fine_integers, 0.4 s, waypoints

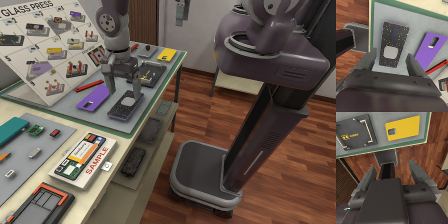R 314 -156 1057, 0 0 -100, 0 -100 0, 94. L 398 240 912, -1 0 -100, 100 2 -1, 82. Base. Camera 141 636 1253, 18 -71 -68, -95 -30 6
31376,-15612,105718,31413,-2,-29,9400,39808,23962,91174,-21964,-22424,124,8200,0,0,0

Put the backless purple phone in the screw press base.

31379,-15590,105718,31418,-1,-12,9400,39542,23776,87125,-22102,-22264,159,8200,-18,-7,0
